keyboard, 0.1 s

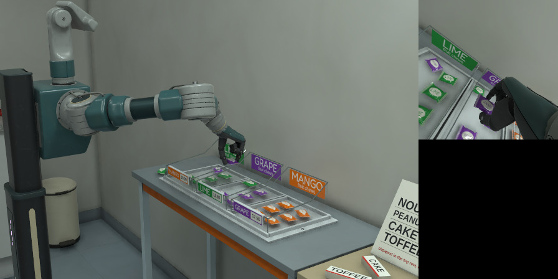R 69 595 1914, -1 100 0, 86 0 51, 19, tips 15 23 124, 15 70 125, 6 44 66, -10 42 59, -21 40 54. Base. Camera 713, 0 26 97, 100 1 0

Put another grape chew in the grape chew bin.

> d1 f20 s2 x15
